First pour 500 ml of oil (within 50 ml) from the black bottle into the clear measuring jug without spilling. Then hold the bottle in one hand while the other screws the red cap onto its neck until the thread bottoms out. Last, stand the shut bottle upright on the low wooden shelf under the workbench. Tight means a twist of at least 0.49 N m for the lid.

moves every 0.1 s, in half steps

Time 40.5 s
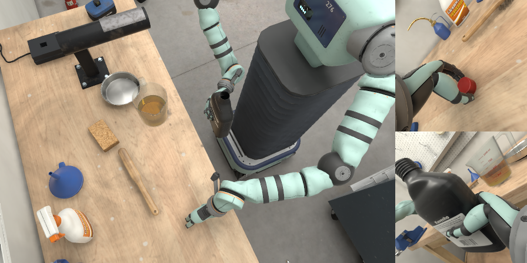C568 R523732359520500402402502480051t512504605i518566605m504567605e511683450 L504744273500600500585500553043t513489604i518433605m503433605e595683298

Rt504543490
L502494504
hold
hold
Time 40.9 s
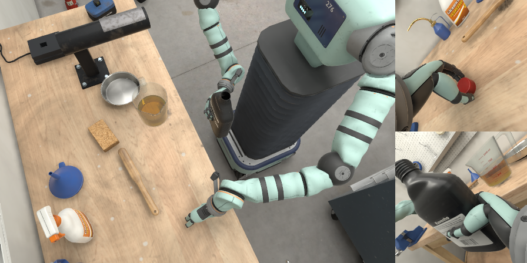C568 R523732360520500402402502480051t510504605i518566605m504567605e511683450 L504743273500600500585500553043t513489604i518433605m503433605e595683298

Lt500495500i500505500m500505500
hold
Li500505500m500505500
Lt500501500i499500500m500505500
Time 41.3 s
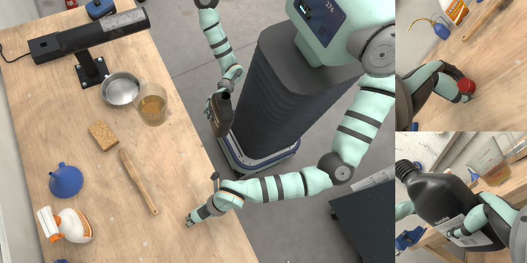C568 R523732360520500402402502480051t510504605i518566605m504567605e511683450 L504743273500600500585500553035t513486605i518437605m503438605e595683298

Lm500505500
Lt500492499i500505499m500502499
Lt502475494i500515497m500505498
Rt507543490 Lt502472492i500516496m500506497
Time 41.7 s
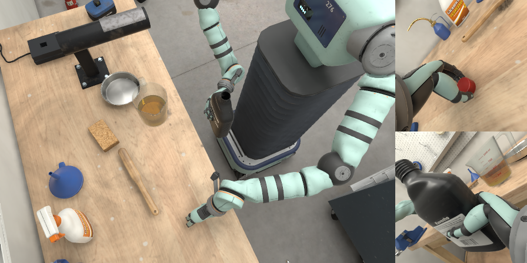C568 R523732360520500402402502480051t510504605i518566605m504567605e511683450 L504743273500600500585500553032t513484604i518438605m503439605e595683298

Lt502472491i499517495m500508497
Lt502472491i499519495m501510497
hold
hold
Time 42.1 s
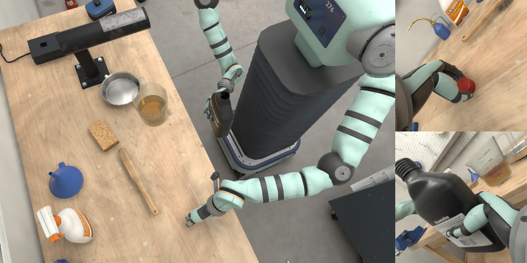C568 R523732360520500402402502480051t512504605i518566605m504567605e511683450 L504743273500600500585500553031t513483604i519439605m503439605e595683298

hold
L509476505e506488489
L515456511
L523440523t503470490i498520494
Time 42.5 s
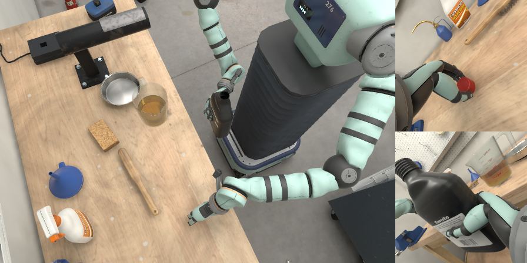C568 R523732359520500402402502480051t512504605i518566605m504567605e511683450 L506738275500600500585500553031t513483604i519439605m503439605e598681296

L528428536t504466487i498522493m500512496
L534430555t505463484i498525491m500513495
L536436572t505461483i499526490m501514495
L536440581
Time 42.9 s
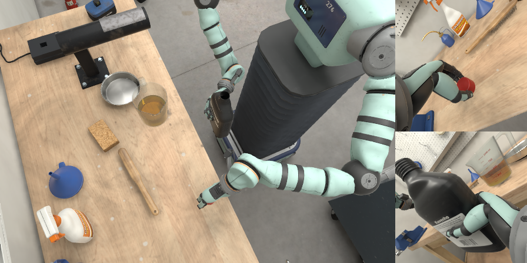C568 R524732360520500402402502480051t512504605i518566605m504567605e511683450 L513723287499600500585501553031t514483604i516439605m503439605e606677291

L534442583
L536444582
L537444584
L537446584
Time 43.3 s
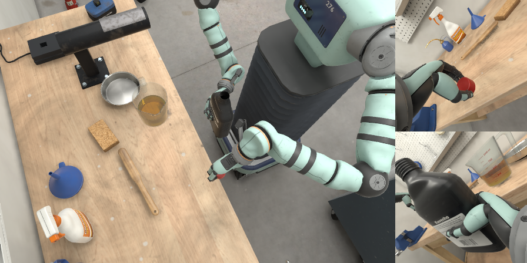C568 R523732359520500402402502480051t512504605i518566605m504567605e511683450 L520711305499600500585501553031t514483604i516439605m503440605e610674289

L535448585
L534448588
L532446588
L528446588t502461483
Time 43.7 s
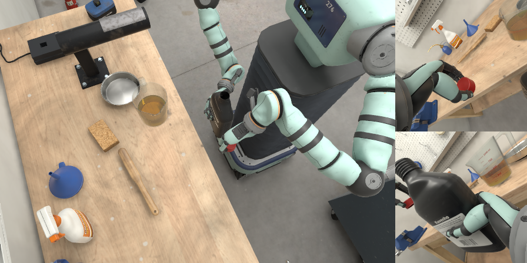C568 R523732359520500402402502480051t512504605i518566605m504567605e511683450 L527700324499600500585501553031t514483604i516439605m503440605e605672289

L522446589
L513446590
L507446590
L504454583
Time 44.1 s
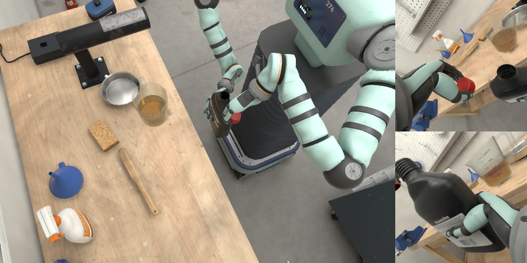C568 R523732360520500402402502480051t512504605i518566605m504567605e511683450 L530689343499600500585501553031t513483604i516439605m503439605e589663292

L502468573
L501494545
L503514518
L503514503
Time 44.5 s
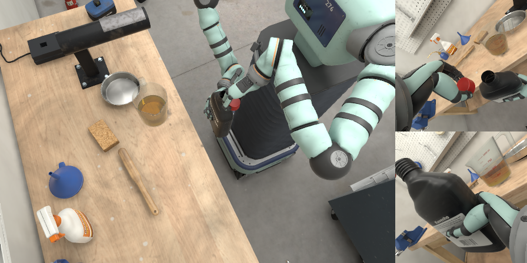C568 R523732360520500402402502480051t512504605i518566605m504567605e511683450 L529690351500600500585500553031t513483604i516439605m503439605e579657296

L503504501
hold
hold
L496496512
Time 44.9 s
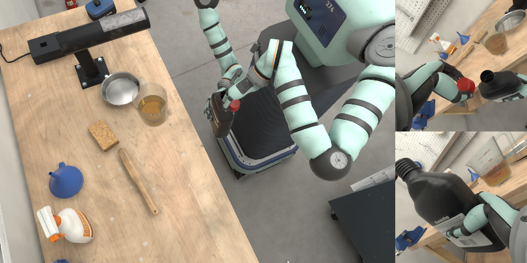C568 R523732360520500402402502480051t512504605i518566605m504567605e511683450 L529690351500600500585500553031t513483604i516439605m503439605e579658296

L492496523
L487498531
L483498537
Rt504543490 L484498539
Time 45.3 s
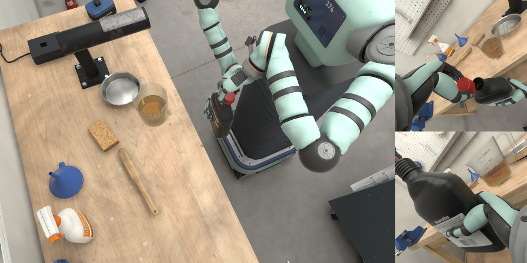C568 R523732360520500402402502480051t512504605i518566605m504567605e511683450 L526690357500600500585500553031t512483604i516439605m503439605e573656300

L487500536e469482524
L492502523
L496504512
L500502506
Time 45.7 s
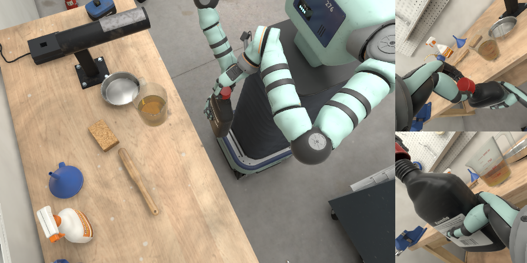C568 R523732360520500402402502480051t510504605i518566605m504567605e511683450 L523692362500600500585500553031t512483604i516439605m503439605e568654304

hold
hold
hold
hold
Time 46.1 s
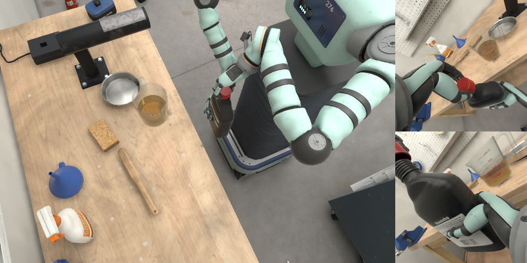C568 R523732360520500402402502480051t510504605i518566605m504567605e511683450 L523692362500600500585500553031t512483604i516439605m503439605e568655304

L503498501
hold
hold
Rt507543490 L503498501
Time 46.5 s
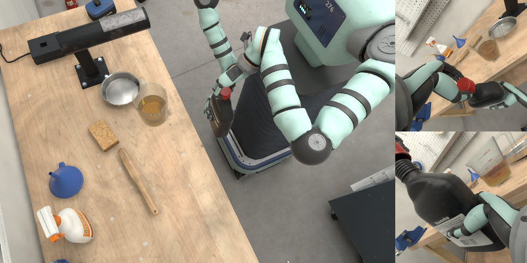C568 R523732360520500402402502480051t510504605i518566605m504567605e511683450 L523692362500600500585500553031t512483604i516439605m503439605e568655304

L503500501
L503502503
L503504503
L503504501
